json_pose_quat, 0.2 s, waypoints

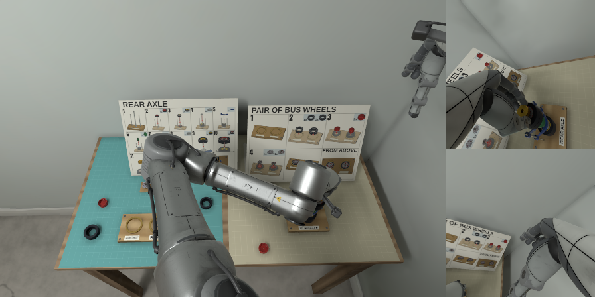R 605 48 554, 0 0 -100, 100 0 0, 104, tips 9 -10 133, 25 112 135, 7 113 135, -11 113 131. L 530 109 175, 0 1 -100, -90 44 1, 19, tips 16 -34 134, 25 -69 135, 7 -68 135, -11 -44 65. Base. Camera 80 224 908, 55 25 -80, 40 -92 -1
{"right": {"position": [0.605, 0.048, 0.554], "rotation": [0.000, 0.707, 0.707, -0.001], "gripper": 0.104, "thumb": [0.009, -0.010, 0.133], "index": [0.025, 0.112, 0.135], "middle": [0.007, 0.113, 0.135], "ring": [-0.011, 0.113, 0.131]}, "left": {"position": [0.530, 0.109, 0.175], "rotation": [0.004, -0.529, 0.849, 0.006], "gripper": 0.019, "thumb": [0.016, -0.034, 0.134], "index": [0.025, -0.069, 0.135], "middle": [0.007, -0.068, 0.135], "ring": [-0.011, -0.044, 0.065]}, "base": [0.000, 0.000, 0.000]}

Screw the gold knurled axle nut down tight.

{"right": {"position": [0.605, 0.046, 0.554]}, "left": {"position": [0.529, 0.110, 0.175], "rotation": [0.000, -0.312, 0.950, 0.004], "gripper": 0.003, "thumb": [0.017, -0.050, 0.129], "index": [0.024, -0.062, 0.133], "middle": [0.006, -0.060, 0.132], "ring": [-0.011, -0.045, 0.063]}, "base": [0.000, 0.000, -0.001]}
